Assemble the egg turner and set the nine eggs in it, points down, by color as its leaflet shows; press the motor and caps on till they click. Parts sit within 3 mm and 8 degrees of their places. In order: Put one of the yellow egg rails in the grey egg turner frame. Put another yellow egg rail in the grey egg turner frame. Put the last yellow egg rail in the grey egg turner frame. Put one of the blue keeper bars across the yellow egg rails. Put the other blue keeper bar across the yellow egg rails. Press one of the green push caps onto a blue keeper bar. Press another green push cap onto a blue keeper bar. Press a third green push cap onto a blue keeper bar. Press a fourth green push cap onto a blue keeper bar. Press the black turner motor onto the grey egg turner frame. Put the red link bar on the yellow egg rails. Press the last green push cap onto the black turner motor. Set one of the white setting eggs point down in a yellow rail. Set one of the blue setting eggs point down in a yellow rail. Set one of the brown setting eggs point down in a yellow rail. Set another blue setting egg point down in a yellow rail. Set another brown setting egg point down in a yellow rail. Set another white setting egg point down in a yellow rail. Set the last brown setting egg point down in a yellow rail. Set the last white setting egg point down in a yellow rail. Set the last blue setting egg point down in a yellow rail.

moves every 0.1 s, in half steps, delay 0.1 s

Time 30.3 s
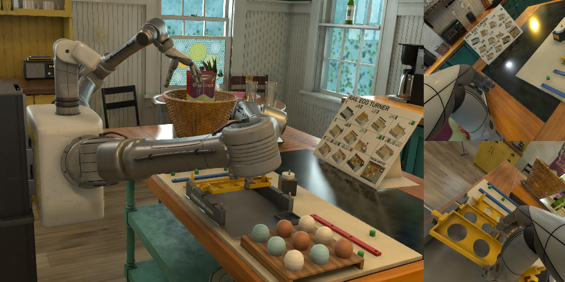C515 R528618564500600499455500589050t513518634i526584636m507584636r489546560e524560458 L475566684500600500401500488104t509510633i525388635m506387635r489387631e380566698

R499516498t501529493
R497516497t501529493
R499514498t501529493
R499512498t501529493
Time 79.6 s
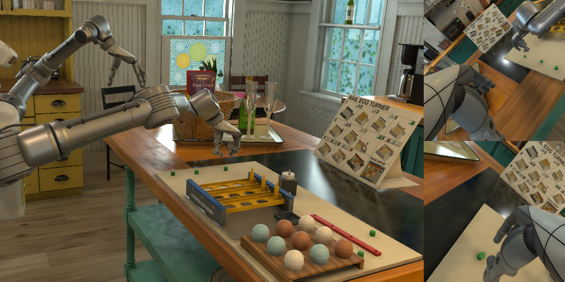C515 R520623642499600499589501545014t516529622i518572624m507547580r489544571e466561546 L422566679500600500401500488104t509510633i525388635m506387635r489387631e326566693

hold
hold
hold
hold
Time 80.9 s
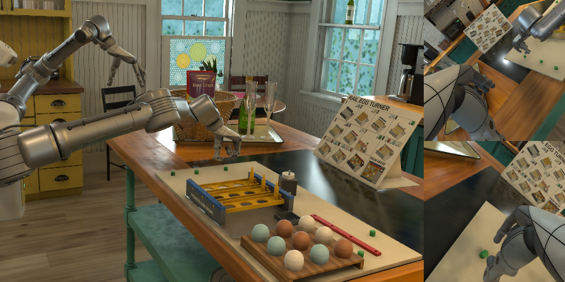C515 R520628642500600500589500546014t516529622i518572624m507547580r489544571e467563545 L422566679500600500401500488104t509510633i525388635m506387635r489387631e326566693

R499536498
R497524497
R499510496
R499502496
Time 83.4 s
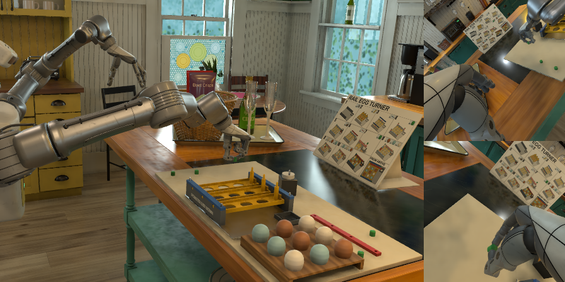C515 R528620624501600501589499546000t518539622i519563623m507547569r489545561e473555528 L422566679500600500401500488104t509510633i525388635m506387635r489387631e326566693

R540468407t503528487m500501499
R537470415t503528487
R530480426t503528487e508492450
R519500451t503527487e504500471
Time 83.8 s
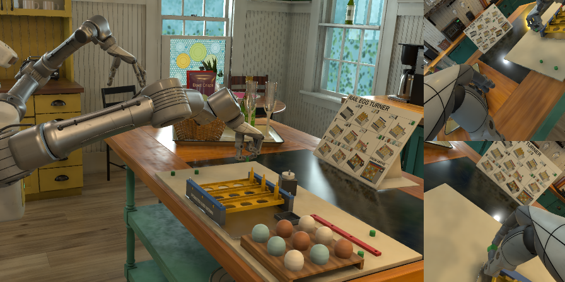C515 R537614605501600500589499545001t518539622i519563623m507549568r489547560e476551511 L422566679500600500401500488104t509510633i525388635m506387635r489387631e326566693

R509514477t503527487e504510492
R504514492t503528487
Rt503528487
Rt503528487
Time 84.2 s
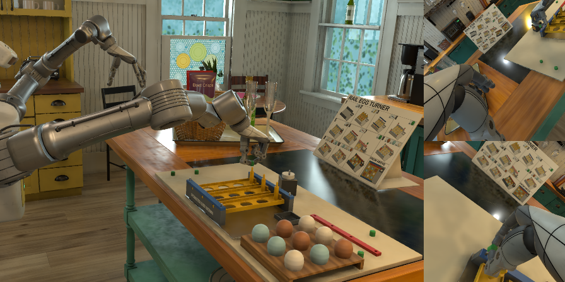C515 R540615598500600500589500545001t518539622i519563623m507549568r489547560e477551507 L422566679500600500401500488104t509510633i525388635m506387635r489387631e326566693

Rt503528486
R497500497t503528486
R499510496t503528486
R502520496t503527487
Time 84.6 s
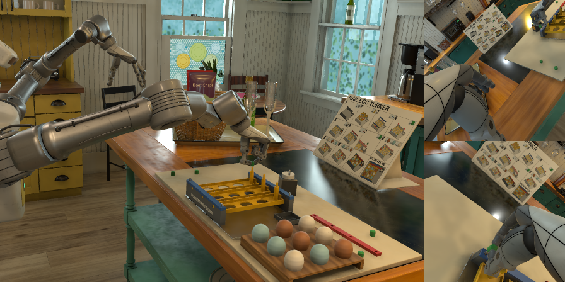C515 R540615598500600500589500545001t518539622i519563623m507549568r489547560e477551506 L422566679500600500401500488104t509510633i525388635m506387635r489387631e326566693

R502520496t503527487
R499514496t503528487
R497508497t503528486
Rt503527487
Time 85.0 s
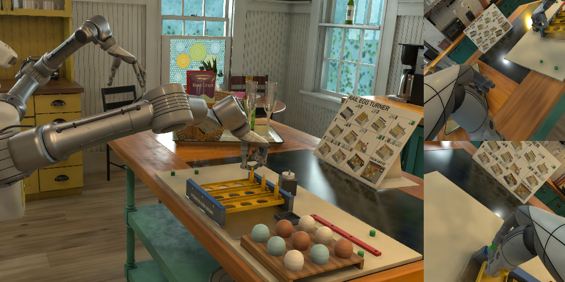C515 R540619598500600500589500545001t518539622i519563623m507549568r489547560e478553506 L422566679500600500401500488104t509510633i525388635m506387635r489387631e326566693

Rt503527487
Rt503527487
Rt503527487
R497506497t503527487
R497514497t503527487
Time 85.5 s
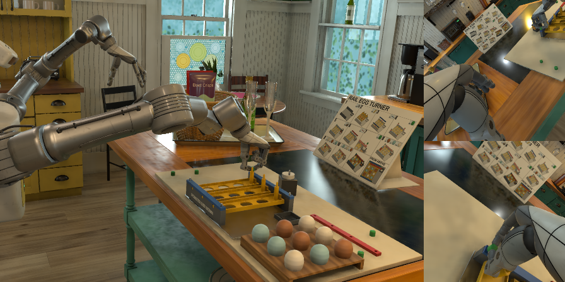C515 R540620598500600500589500545001t518539621i519563623m507549568r489547560e478553506 L422566679500600500401500488104t509510633i525388635m506387635r489387631e326566693

R497516497t503527487
R499518496t503527487
Rt502527488
R497514497t502527488
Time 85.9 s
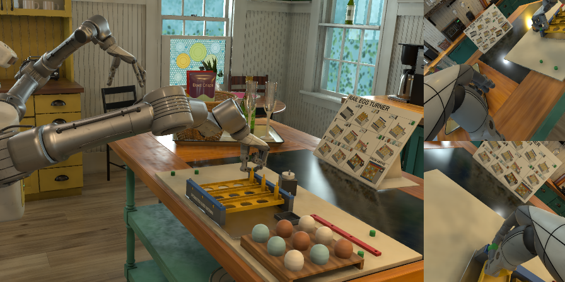C515 R540622598501600500589499545001t518539621i519563623m507549568r489547560e478555506 L421566679500600500401500488104t509510633i525388635m506387635r489387631e326566693

Rt502527488
Rt502527488
Rt502527488
R497506497t502527488
R497500497t502527488
R497492497t502527488
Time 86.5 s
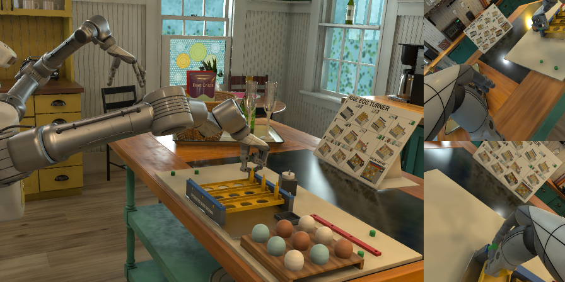C515 R540621598500600500589500545001t518539621i519563623m507549568r489547560e478555506 L422566679500600500401500488104t509510633i525388635m506387635r489387631e326566693

R497486497t502527488
Rt502527487i506474483
Rt502527487
Rt502527486
Rt502527486
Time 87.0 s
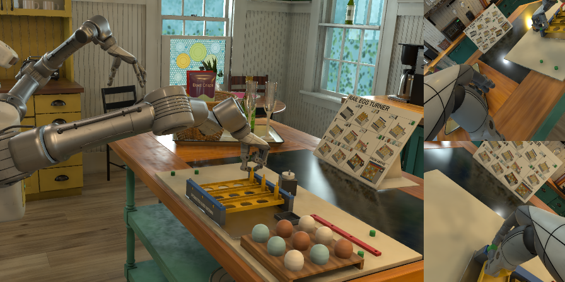C515 R540621598500600500589500545001t518539622i519563623m507549568r489547560e478554506 L422566679500600500401500488104t509510633i525388635m506387635r489387631e326566693

Rt502527486
R497494497t502527486
R497496497t501521491i504479489
Rt500507498i501492497
Rt500499500i500499500
Ri500500499
Rt500499499i500500499
Ri500500499
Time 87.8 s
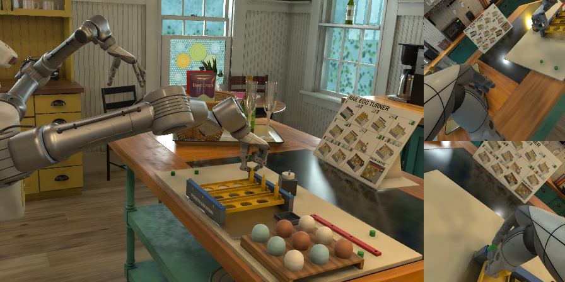C515 R540621598500600500589500545004t517537622i519565624m507549568r489547560e478554506 L422566679500600500401500488104t509510633i525388635m506387635r489387631e326566693

R499498496t500498500i500502499
Rt499493500i499506499m500499504r500499503
Ri499507500m500499506r500497506
Ri499504500m500500506r500497507
Rt500498501i500501501m499500507r500498507
